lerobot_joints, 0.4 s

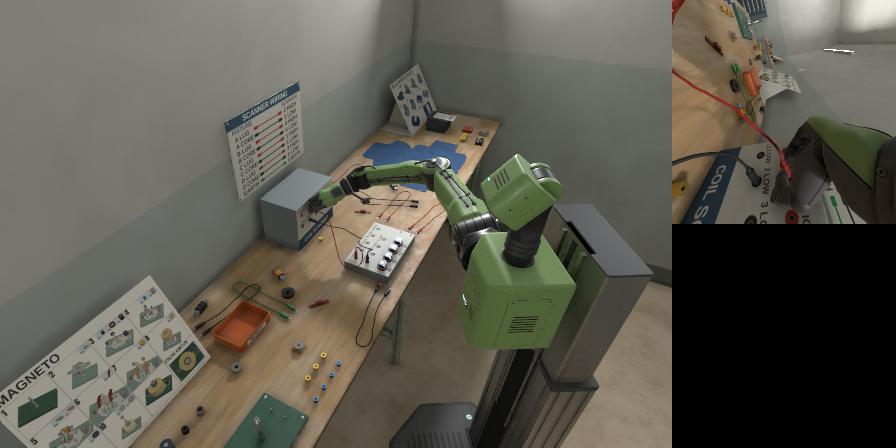R joints -21 88 65 43 36, 508 -608 146, 72 -22 -66, 53 78 32, 10, tips 18 29 106, 18 65 108, 6 43 73, -10 40 65. Torso joints 640. Base. Camera 455 673 1059, -2 -79 -61, -100 3 -1
{"j1.pos": -21.3, "j2.pos": 88.5, "j3.pos": 64.8, "j4.pos": 42.7, "j5.pos": 36.0, "grip.pos": 10, "thumb_x.pos": 17.7, "thumb_y.pos": 29.2, "thumb_z.pos": 106.4, "index_x.pos": 17.5, "index_y.pos": 64.5, "index_z.pos": 107.8, "middle_x.pos": 6.3, "middle_y.pos": 43.4, "middle_z.pos": 73.0, "ring_x.pos": -10.1, "ring_y.pos": 40.4, "ring_z.pos": 64.8, "t1.pos": 640.4, "forward.pos": 0.0, "left.pos": 0.0, "turn_left.pos": 0.0}

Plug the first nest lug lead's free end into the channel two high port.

{"j1.pos": -21.3, "j2.pos": 88.5, "j3.pos": 64.8, "j4.pos": 42.6, "j5.pos": 36.0, "grip.pos": 0, "thumb_x.pos": 17.7, "thumb_y.pos": 34.8, "thumb_z.pos": 106.5, "index_x.pos": 18.5, "index_y.pos": 55.2, "index_z.pos": 107.8, "middle_x.pos": 6.3, "middle_y.pos": 44.0, "middle_z.pos": 73.8, "ring_x.pos": -10.1, "ring_y.pos": 40.4, "ring_z.pos": 65.6, "t1.pos": 640.4, "forward.pos": 0.1, "left.pos": 0.0, "turn_left.pos": 0.0}
